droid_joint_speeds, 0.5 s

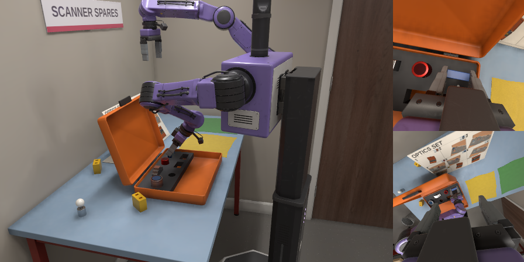R joints 141 -8 21 48 31 -115 59, 581 -83 1296, 0 0 -100, 0 -100 0, 94. L joints 84 2 59 94 -107 -90 150, 470 -28 858, 56 13 -82, 23 -97 0, 51. Torso joints 832. Base. Camera -248 1038 1453, 44 -82 -36, -88 -47 -2

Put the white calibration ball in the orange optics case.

[0.01, 0.00, 0.00, 0.02, -0.01, 0.02, -0.01, 0.00, -0.04, 0.02, 0.03, 0.00, -0.03, -0.03, -0.01, 0.30, 0.003, 0.000, 0.000, 0.000]
